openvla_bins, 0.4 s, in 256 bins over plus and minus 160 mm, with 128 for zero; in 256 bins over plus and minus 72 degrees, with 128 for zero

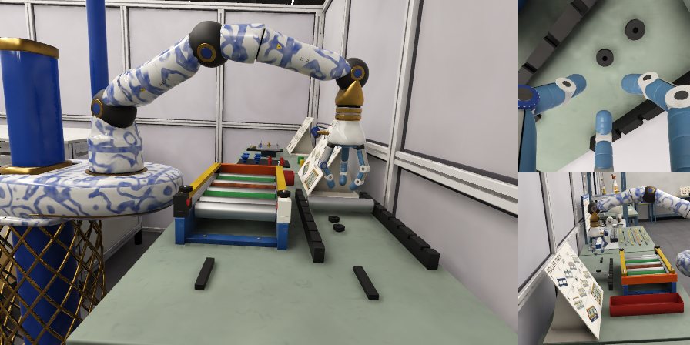R 204 23 757, -3 98 20, 97 -2 24, 40, tips 0 -28 147, 24 14 147, -24 14 147. Base. Camera 286, 4 -98 -19

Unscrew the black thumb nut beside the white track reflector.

111 103 114 126 180 138 71 128 128 128 128 128 128 128 128 128 128 128 128
